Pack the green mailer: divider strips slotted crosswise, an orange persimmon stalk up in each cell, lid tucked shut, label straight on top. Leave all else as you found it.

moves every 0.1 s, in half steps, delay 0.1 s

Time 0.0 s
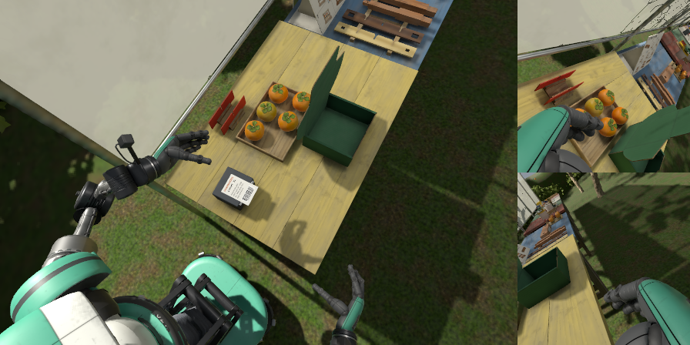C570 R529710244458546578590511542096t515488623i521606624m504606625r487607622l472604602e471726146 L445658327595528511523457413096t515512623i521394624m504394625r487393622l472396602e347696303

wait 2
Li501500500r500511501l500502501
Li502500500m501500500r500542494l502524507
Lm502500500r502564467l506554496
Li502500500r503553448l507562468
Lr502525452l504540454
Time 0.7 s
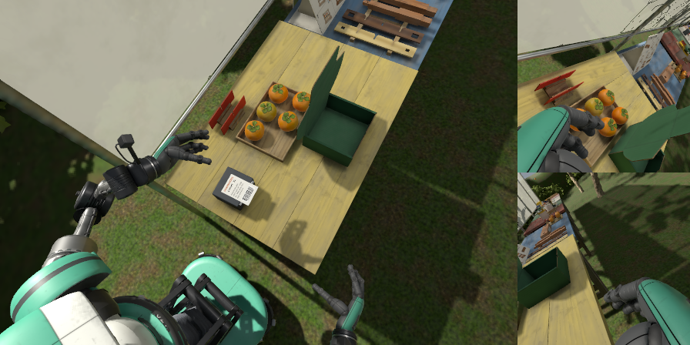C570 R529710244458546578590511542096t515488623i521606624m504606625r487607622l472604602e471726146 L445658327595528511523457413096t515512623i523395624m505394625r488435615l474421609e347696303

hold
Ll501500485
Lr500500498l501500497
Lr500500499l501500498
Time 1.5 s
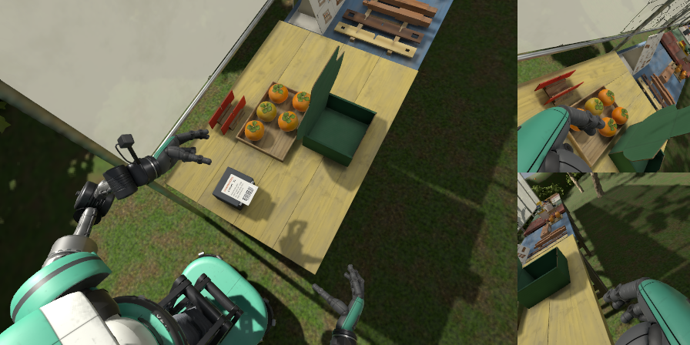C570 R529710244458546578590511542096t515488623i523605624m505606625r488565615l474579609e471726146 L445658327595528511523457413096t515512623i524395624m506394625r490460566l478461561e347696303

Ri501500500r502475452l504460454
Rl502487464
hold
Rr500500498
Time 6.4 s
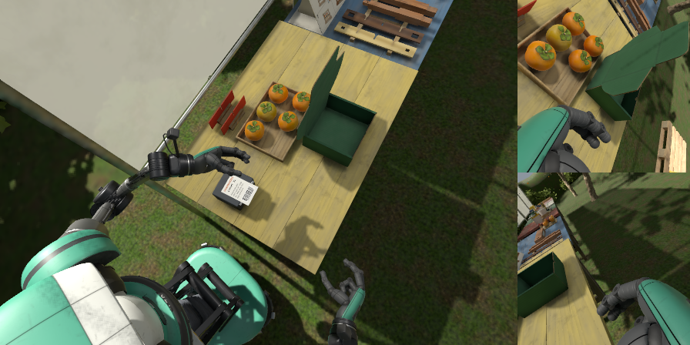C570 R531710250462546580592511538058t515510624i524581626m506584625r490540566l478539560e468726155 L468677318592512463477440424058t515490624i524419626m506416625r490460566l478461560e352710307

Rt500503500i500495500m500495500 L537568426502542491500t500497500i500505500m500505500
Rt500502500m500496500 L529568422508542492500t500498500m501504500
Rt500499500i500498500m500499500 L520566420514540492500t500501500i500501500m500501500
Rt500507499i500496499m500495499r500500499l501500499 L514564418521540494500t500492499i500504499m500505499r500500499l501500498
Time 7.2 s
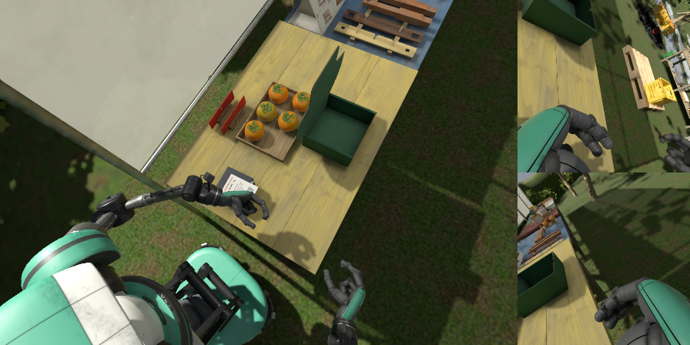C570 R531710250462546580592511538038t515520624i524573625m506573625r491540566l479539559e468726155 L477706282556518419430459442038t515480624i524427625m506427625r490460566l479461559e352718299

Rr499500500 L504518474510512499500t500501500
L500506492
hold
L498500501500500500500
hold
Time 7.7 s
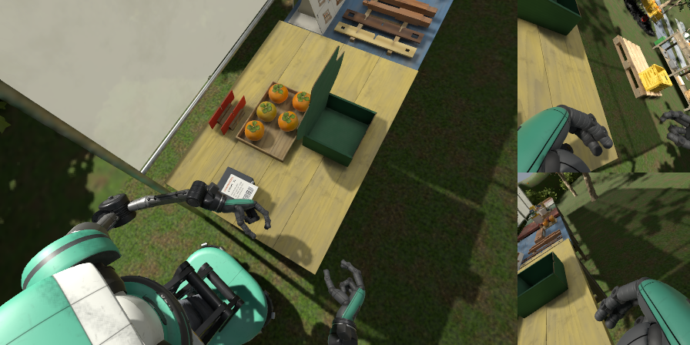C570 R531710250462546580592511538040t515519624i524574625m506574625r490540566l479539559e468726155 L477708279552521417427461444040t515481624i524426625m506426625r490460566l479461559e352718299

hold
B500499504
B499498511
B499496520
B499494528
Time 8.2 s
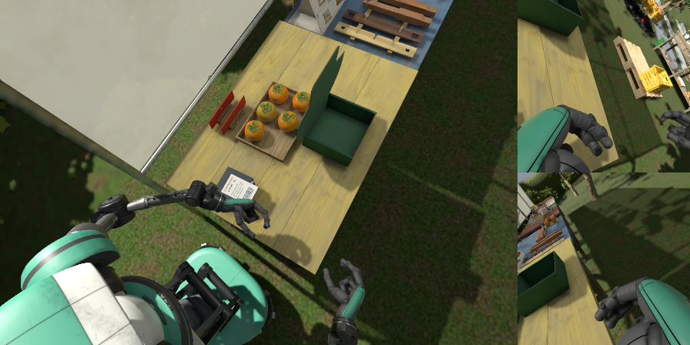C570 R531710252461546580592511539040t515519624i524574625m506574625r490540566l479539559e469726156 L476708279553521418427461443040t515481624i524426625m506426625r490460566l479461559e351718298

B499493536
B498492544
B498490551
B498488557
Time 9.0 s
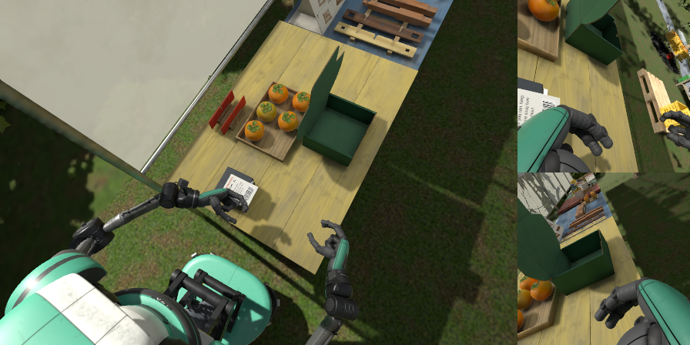C570 R519710281440546566577511563040t515519624i524574625m506574625r490540566l479539559e486726171 L459708292574521436446461425040t515481624i524426625m506426625r490460566l479461559e334718275

B497484581
B497483584
B497483585
B498483586
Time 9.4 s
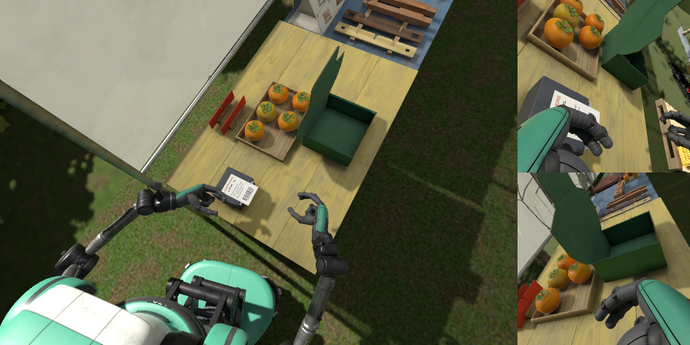C570 R503710302427546550560511579040t515519624i524574625m506574625r490540566l479539559e497726188 L442708299587521455465461415040t515481624i524426625m506426625r490460566l479461559e324718253

B497483586
L501500502 B497483586
B497483584
B497483581
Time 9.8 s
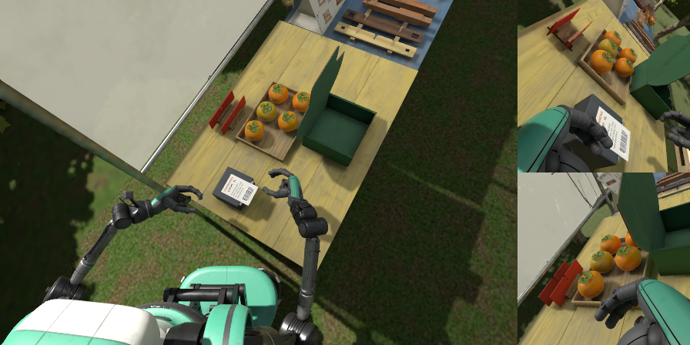C570 R481710320416546530539511592040t515519624i524574625m506574625r490540566l479539559e504726208 L423708302595521478487461409040t515481624i524426625m506426625r490460566l479461559e320718228

B497484578
B498485574
B498486570
B498488564
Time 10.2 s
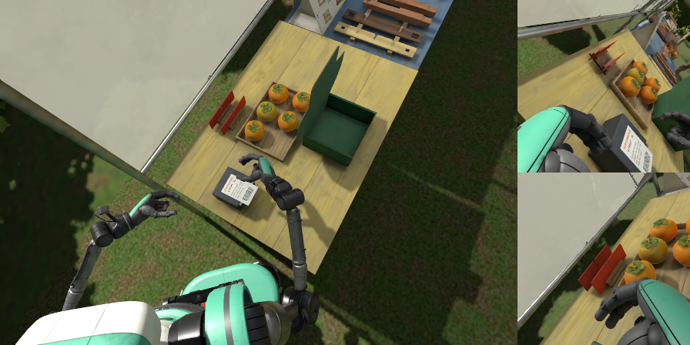C570 R458710331412546510517511598040t515519624i524574625m506574625r490540566l479539559e506726227 L405708300598521500508462408040t515481624i524426625m506426625r490460566l479461559e322718205

B498489558
B498490551
B498491545
B498493537
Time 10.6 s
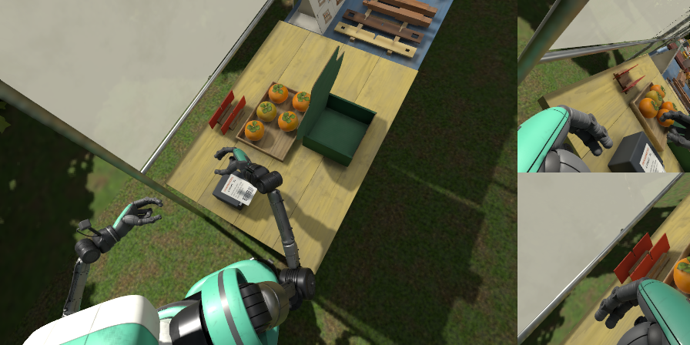C570 R437710336411546493498511599040t515519624i524574625m506574625r490540566l479539559e503726244 L391708295596521519526461411040t515481624i524426625m506426625r490460566l479461559e328718185

B498494529
B499496520
B500498512
hold
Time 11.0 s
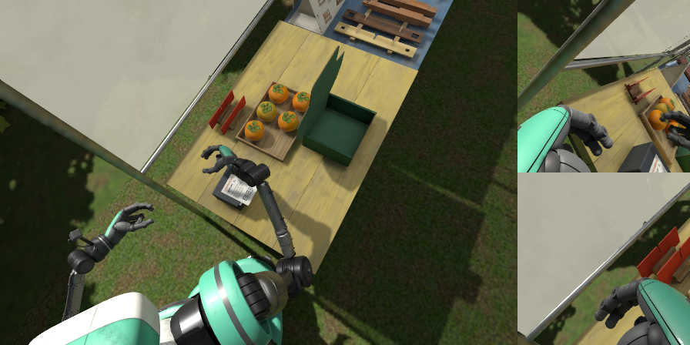C570 R429710336412546486490511599040t515519624i524574625m506574625r490540566l479539559e502726249 L386708293594521526532462414040t515481624i524426625m506426625r490460566l479461559e331718179

hold
hold
hold
R504502515510494489500
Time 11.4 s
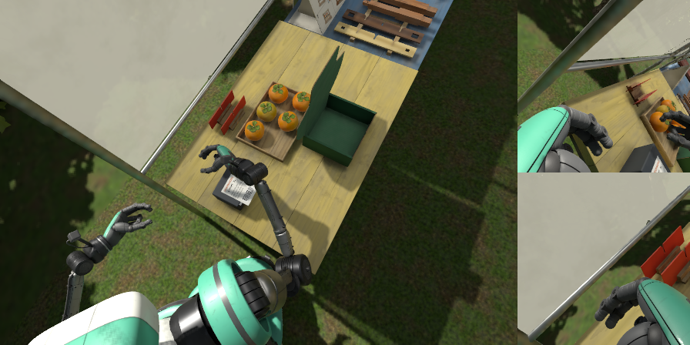C570 R428710337412546486490511599040t515519624i524574625m506574625r490540566l479539559e502726249 L385708292594521526533461414040t515481624i524426625m506426625r490460566l479461559e331718179

R507504535517486477500
R509504549523480469500
R510506553528478464500
R510506553530478463500
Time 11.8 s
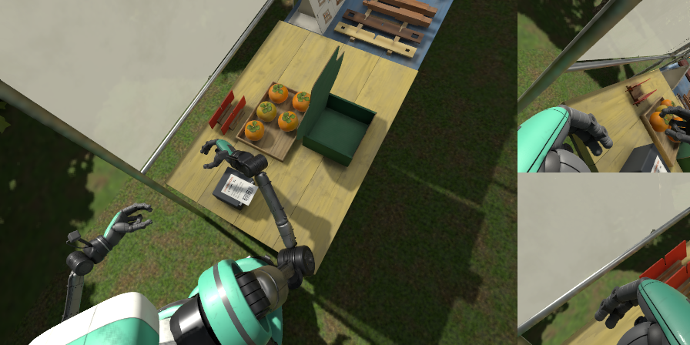C570 R429711342421559484482502598040t515519624i524574625m506574625r490540566l479539559e504722257 L385708292594521526533462414040t515481624i524426625m506426625r490460566l479461559e331718179

R510506553530478463500
R510506553530478463500
R510508553530480463500
R509508551530480463500
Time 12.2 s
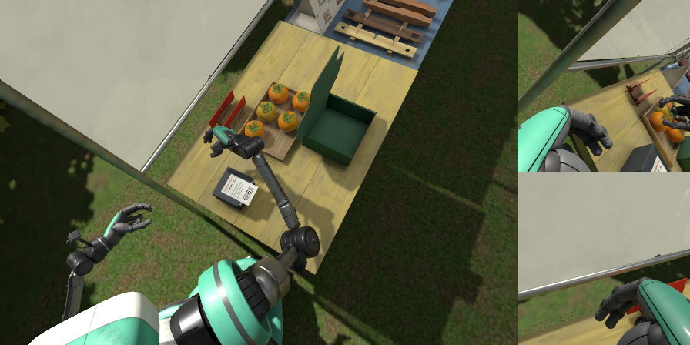C570 R433714355445583489463488592040t515519624i524574625m506574625r490540566l479539559e507712273 L385708292594521526533462414040t515481624i524426625m506426625r490460566l479461559e331718179

R509508551530478463500
R509508551530478463500
R509510551530478463500
R507510550530478463500
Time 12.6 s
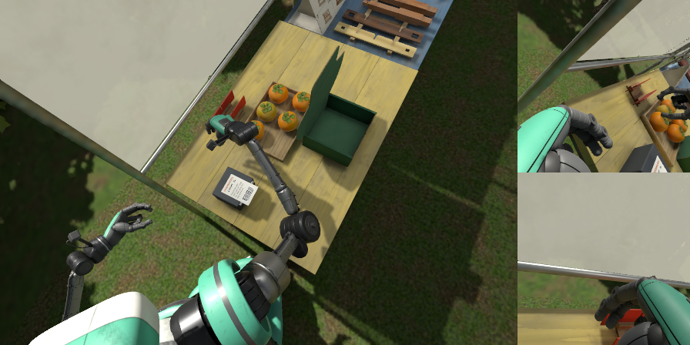C570 R436717367470595501444482581040t515519624i524574625m506574625r490540566l479539559e506705282 L385708293594521526533461414040t515481624i524426625m506426625r490460566l479461559e331718179

R509510549530478463500
R509510549530478463500
R509512549530478463500
R509512549530478463500
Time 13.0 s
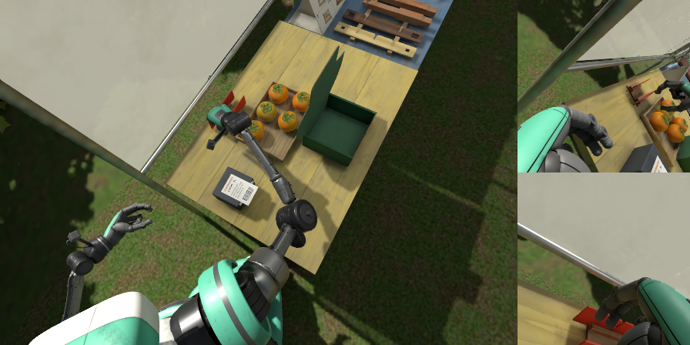C570 R438719377492598516429483569040t515519624i524574625m506574625r490540566l479539559e504701287 L385708293594521526533461414040t515481624i524426625m506426625r490460566l479461559e331718179

R510512547528478466500
R508510539523482471500
R505508528519488478500
R502504514512494489500
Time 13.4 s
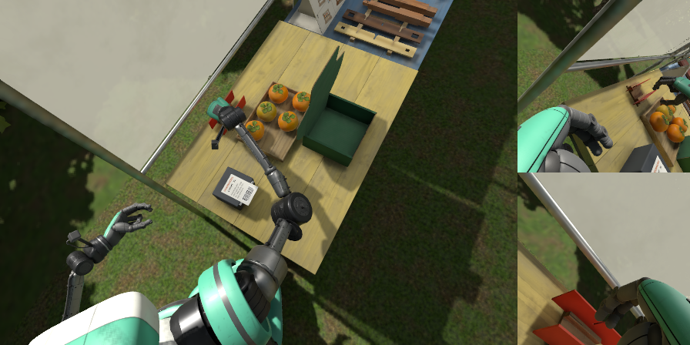C570 R441722387512593535417490554040t515519624i524574625m506574625r490540566l479539559e501698291 L385708293594521526533461414040t515481624i524426625m506426625r490460566l479461559e331718179

hold
hold
hold
R496522501t500504500i500495500m500496500
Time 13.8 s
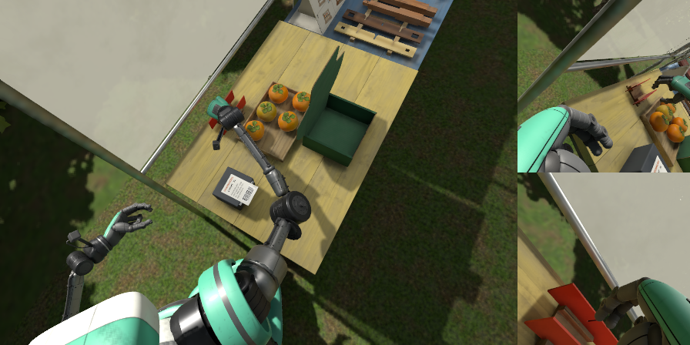C570 R441722389516590540415492551040t515519624i524574625m506574625r490540566l479539559e500698291 L385708292594521526533461414040t515481624i524426625m506426625r490460566l479461559e331718179

R492542502500498500500
R492546500t500504500i500495500m500496500
R496534501t500503500i500495500m500496500
R499530498t500503500i500495500m500496500
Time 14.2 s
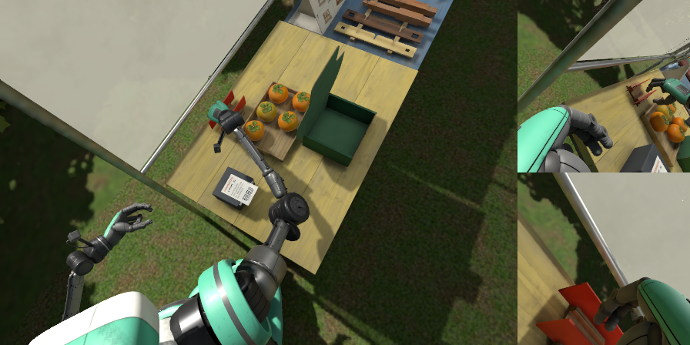C570 R440730390515590540414492551031t515523624i524568625m506569625r490540566l479539559e499700290 L385708293594521526533461414040t515481624i524426625m506426625r490460566l479461559e331718179

R499528498t500503500i500495500m500496500
R499526498t500503500i500495500m500496500
R500524500t500503500i500495500m500496500
R500516500t500503500i500495500m500496500
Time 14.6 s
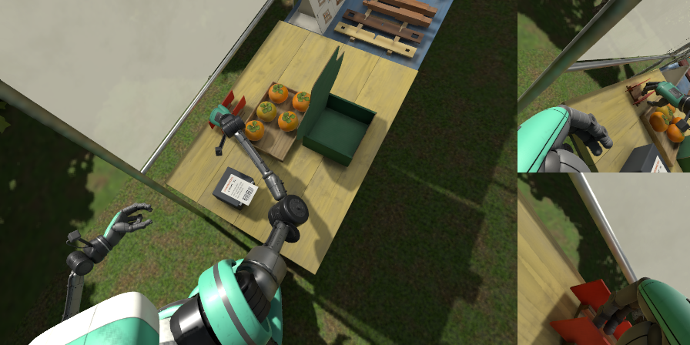C570 R440736390515590540414492551023t515526624i524563626m506565625r490540566l479539559e499702289 L385708293594521526533461414040t515481624i524426625m506426625r490460566l479461559e331718179

Rt500504500i500494500m500496500
Ri500494500m500496500
Rt499504500i500494499m500496500
Rt499504500i500494499m500496500
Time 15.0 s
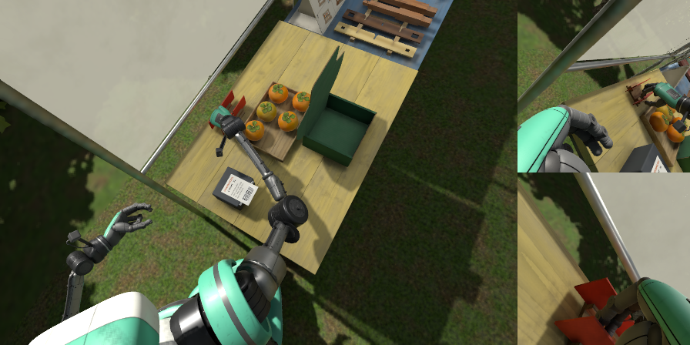C570 R440737390515590540414492551013t516530624i524556626m506560625r490540566l479539559e498702289 L385708293594521526533461414040t515481624i524426625m506426625r490460566l479461559e331718179

Rt500504500i500495500m500496500
Rt500504500m500496500
Rt500504500i499500500m500496500
Rt500504500i500501499m500496500
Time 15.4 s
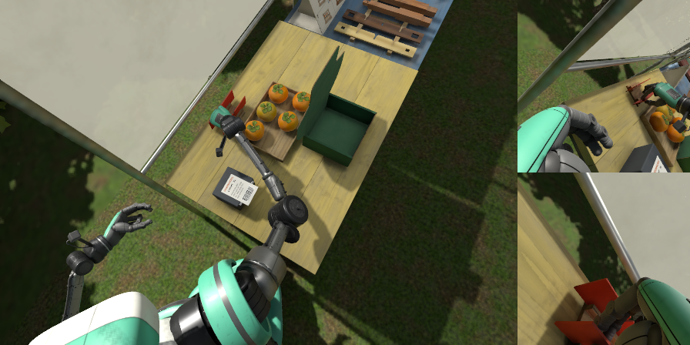C570 R440737390515590540414492551003t515535624i524551626m506555625r490540566l479539559e498702289 L385708293594521526533461414040t515481624i524426625m506426625r490460566l479461559e331718179

Rt500499500m500496500
R500496500t500503499i499495499m500499499 L496496499
R501482502t501509497i498493499m500497498r500500497l500500498 L476480494505498495500
R501460502t501514495i498491497m500496497l501500497 L452462490512496489500
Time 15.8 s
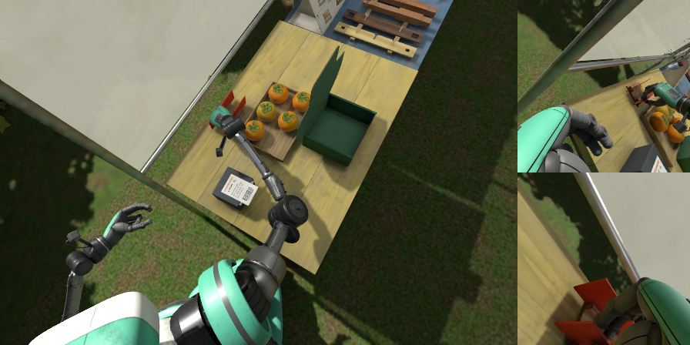C570 R440736390515590540414492551000t515536624i523551626m506552624r490540566l479539559e498702289 L383706292594519527533462413040t515481624i524426625m506426625r490460566l479461559e330717178

R500436500r500500497 L432450485516494483500
R498422494499500502500t502513496i498492497m500495498r500500497l501501497 L421442483518492483500
R487418474493500504500r500500497 L419440482518492481500
R473420453487500507500m499495497l500500498 L419438484518492481500
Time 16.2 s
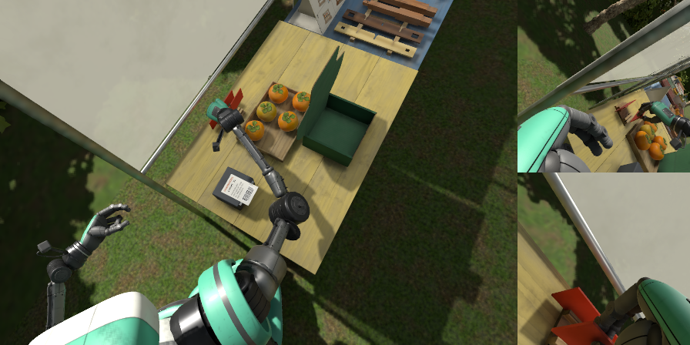C570 R440723389514591540414491551000t515537624i524550625m506552625r490540562l479539556e499699291 L370696290594507533533468411040t515481624i524426625m506426625r490460566l479461559e329716172

R461434432482500509500r500500497l500500498 L417438484520494480500
R454446419478500512500 L417438484520494480500
R451454414476500512500r500501497l500501498 L419440484518492481500
R451456414476500512500 L419438484518492481500
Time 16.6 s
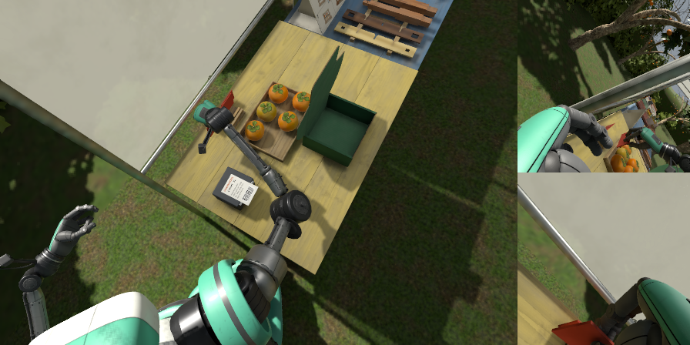C570 R431710374508596528415492552000t515537624i523550625m506552624r490540559l479540553e500697292 L353683286592489537533475409040t515481624i524426625m506426625r490460566l479461559e329716168

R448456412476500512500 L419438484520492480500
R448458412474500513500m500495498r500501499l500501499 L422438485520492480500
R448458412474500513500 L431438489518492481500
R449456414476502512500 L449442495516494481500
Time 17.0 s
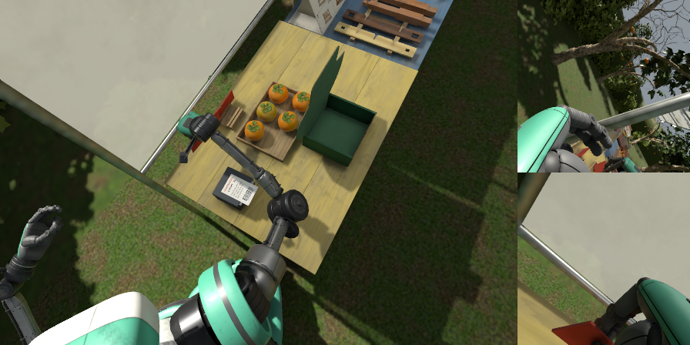C570 R420701355499599511415493553000t515537624i523550625m506552624r490541557l478541552e498697293 L336669283587471540536482408040t515481624i524426625m506426625r490460566l479461559e331718170

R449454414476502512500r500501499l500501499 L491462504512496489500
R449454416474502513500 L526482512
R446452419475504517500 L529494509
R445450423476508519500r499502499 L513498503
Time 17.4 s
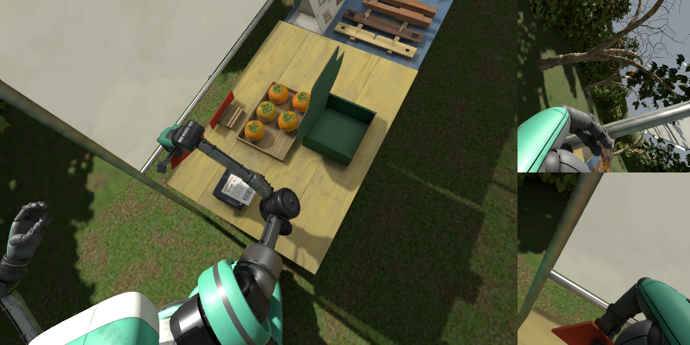C570 R408691335488599493417494556000t515537624i523550626m506552624r490542556l478542551e491698295 L335662285584463539537486408040t515481624i524426625m506426625r490460566l479461559e332719174

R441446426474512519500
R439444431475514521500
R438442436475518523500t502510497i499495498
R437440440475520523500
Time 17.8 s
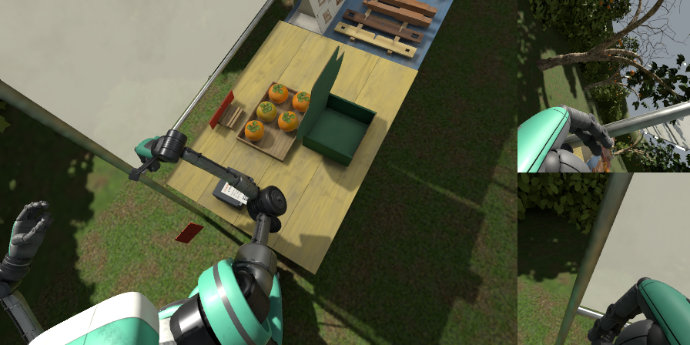C570 R396681321474594479423493564000t515541623i523548625m506549623r490543556l478542551e483699296 L335662285584463539537486408040t515481624i524426625m506426625r490460566l479461559e332719173

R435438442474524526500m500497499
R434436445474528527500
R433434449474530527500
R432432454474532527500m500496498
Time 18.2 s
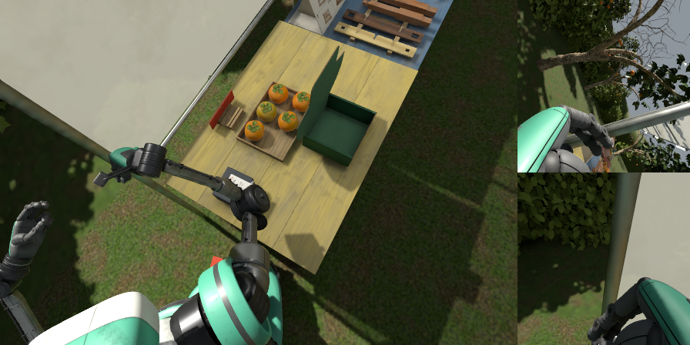C570 R380665308451581469440494580000t515542623i524549625m506550624r490543556l478542551e467698298 L336662285584463539537486408040t515481624i524426625m506426625r490460566l479461559e332719173

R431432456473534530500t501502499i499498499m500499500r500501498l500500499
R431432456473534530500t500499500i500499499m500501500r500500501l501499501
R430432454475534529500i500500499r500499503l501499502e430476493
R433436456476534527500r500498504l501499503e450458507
